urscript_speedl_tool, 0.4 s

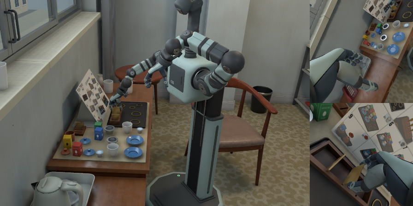R -230 969 1971, 13 99 -1, -99 13 2, 34, tips 12 7 104, 13 70 105, 6 37 53, -9 36 47. L 37 536 1352, 17 98 -6, 92 -18 -35, 70, tips 13 2 105, 17 -81 105, 3 -81 105, -11 -81 102. Base. Camera 1678, 2 42 91, 100 -4 0

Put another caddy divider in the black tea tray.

speedl(in_tool([-0.001, 0.001, 0.015, 0.00, 0.00, 0.00]), a=5) # right
rq_move(194) # right
set_thumb([0.000, 0.000, 0.000]) # right
set_index([0.000, 0.000, 0.000]) # right
set_middle([0.000, 0.000, 0.000]) # right
set_ring([0.000, 0.000, 0.000]) # right
speedl(in_tool([0.000, 0.000, 0.000, 0.00, 0.00, 0.00]), a=5) # left
rq_move(32) # left
set_thumb([0.000, 0.000, 0.000]) # left
set_index([0.000, 0.000, 0.000]) # left
set_middle([0.000, 0.000, 0.000]) # left
set_ring([0.000, 0.000, 0.000]) # left
set_base([0.000, 0.000, 0.000])
